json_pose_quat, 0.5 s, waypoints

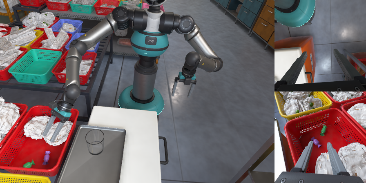R 571 -438 118, 61 -37 -70, -52 -85 1, 42. L 278 196 196, 0 0 -100, -1 100 0, 80. Camera 1062 -79 831, -77 3 -63, -4 100 9
{"right": {"position": [0.571, -0.438, 0.118], "rotation": [0.107, 0.889, -0.249, 0.370], "gripper": 0.042}, "left": {"position": [0.278, 0.196, 0.196], "rotation": [0.002, -0.004, 1.000, -0.002], "gripper": 0.080}}

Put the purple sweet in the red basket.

{"right": {"position": [0.544, -0.423, 0.194], "rotation": [0.106, 0.890, -0.247, 0.369]}, "left": {"position": [0.279, 0.196, 0.196], "rotation": [0.000, 0.000, 1.000, 0.000]}}
